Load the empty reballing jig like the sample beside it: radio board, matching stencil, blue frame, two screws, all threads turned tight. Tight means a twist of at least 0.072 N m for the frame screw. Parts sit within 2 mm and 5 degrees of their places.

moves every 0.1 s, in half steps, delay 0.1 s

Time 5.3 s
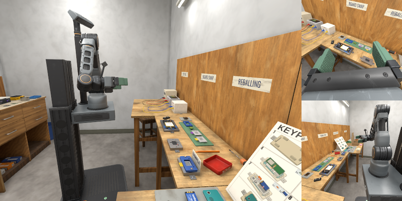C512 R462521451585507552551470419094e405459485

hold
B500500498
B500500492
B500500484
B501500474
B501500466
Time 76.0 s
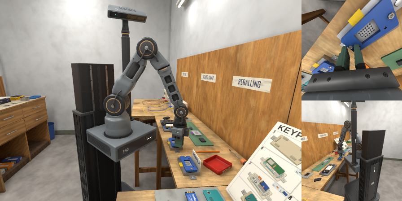C512 R537601425500600500546500589015e496476430

R500502500500500500497
R503502507
R501502516
R480502525
R456502530
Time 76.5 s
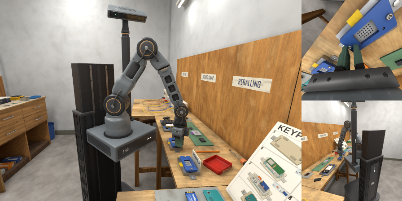C512 R537601426500600500545500589014e495476431

R457502516
R474502491
R514502471
R539502466
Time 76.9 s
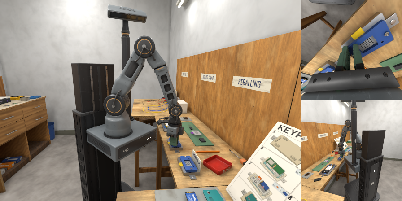C512 R531601428501600500545500589014e493475431

R543502482
R523502506498502499500
R490502525
R459502530
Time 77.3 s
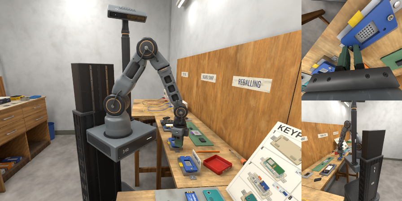C512 R537601426500600500546500589014e495476430

R457502516
R474502491
R510500473
R538500468
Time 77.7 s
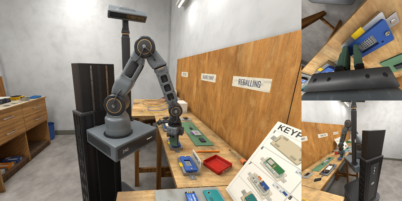C512 R531601428501600500545500589013e493475431

R542502483
R523502506
R488502523
R459500530
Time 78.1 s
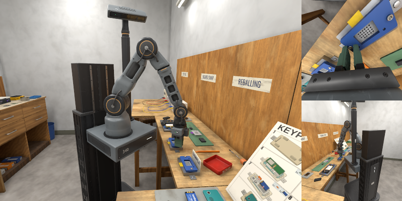C512 R537601426501600500546500589014e495476430

R457500516
R477500491
R514500471
R541500468
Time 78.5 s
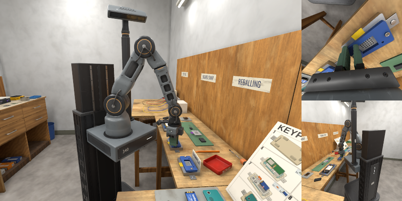C512 R531601428501600500545500589014e493475430

R540500482
R523500506
R487500525
R459500530
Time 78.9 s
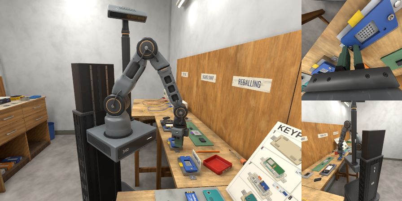C512 R537601426501600500546500589014e495476430

R457500516
R475500490
R513500472
R541500468
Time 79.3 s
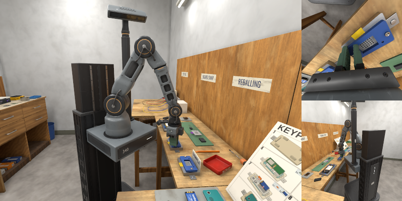C512 R531601428501600500545500589014e493475430

R542500483
R523500506
R487500525
R459502530
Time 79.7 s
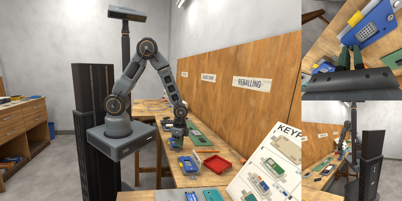C512 R537601426501600500546500589014e495476430

R457500516
R474500491
R513500472
R541500468
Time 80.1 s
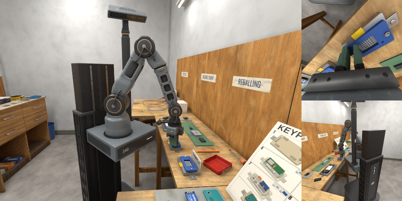C512 R531601428501600500545500589014e493475431

R543500482
R525500506
R487500525
R459500530
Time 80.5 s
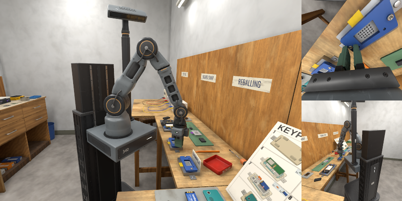C512 R537601426501600500546500589014e495476430

R457500516
R473500493
R510500473
R541500468
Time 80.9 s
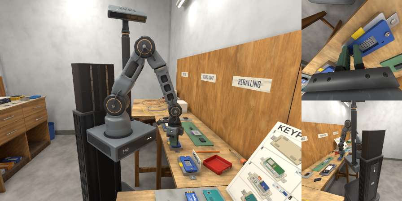C512 R531601428501600500545500589014e493475431

R543500482
R524500505
R487500525
R459500530
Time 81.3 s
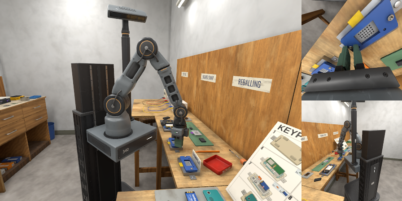C512 R537601426501600500546500589014e495476430

R457500516
R474500491
R513500472
R541500468
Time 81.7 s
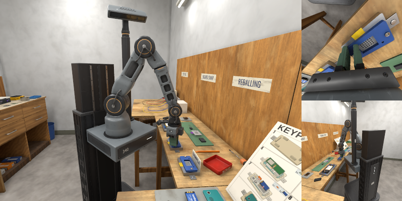C512 R531601428501600500545500589014e493475431

R543498482
R524500505
R487500525
R458500531
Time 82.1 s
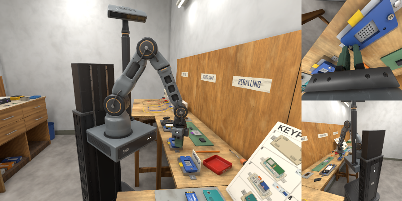C512 R537601426501600500546500589014e495476430

R457500516
R474500491
R514500471
R542500466
